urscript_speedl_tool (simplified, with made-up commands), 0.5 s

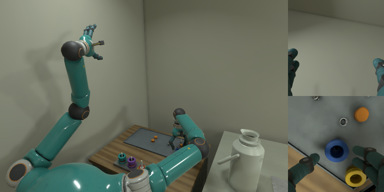R 194 697 977, 0 100 0, 97 0 22, 57, tips 0 -38 146, 12 37 146, -12 36 147. L -231 26 890, 14 -8 99, 13 99 6, 126, tips 0 75 145, 12 -74 147, -12 -74 147. Base. Camera 756, -2 33 94, 100 5 0

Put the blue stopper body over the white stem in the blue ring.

right: speedl(in_tool([0.000, 0.001, 0.050, 0.00, 0.00, 0.00]), a=5)
right: rq_move(180)
right: set_thumb([0.000, 0.019, 0.000])
right: set_index([0.000, -0.016, 0.000])
right: set_middle([0.000, -0.016, 0.000])
left: speedl(in_tool([0.000, 0.000, 0.000, 0.00, 0.00, 0.00]), a=5)
left: rq_move(0)
left: set_thumb([0.000, 0.000, 0.000])
left: set_index([0.000, 0.000, 0.000])
left: set_middle([0.000, 0.000, 0.000])
set_base([0.000, 0.000, 0.000])
